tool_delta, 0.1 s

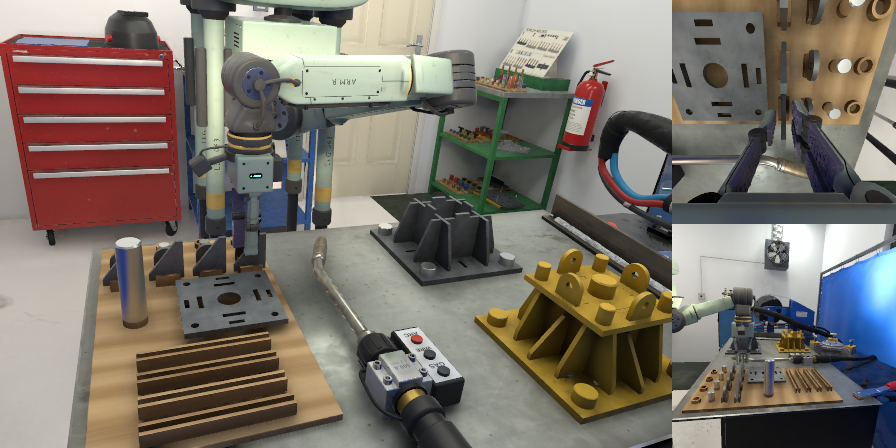R -110 353 710, 0 100 0, -36 0 93, 20. Base. Camera 432, 3 40 91, 100 -8 0

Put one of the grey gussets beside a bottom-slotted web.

R500500517500500500500 B500500500
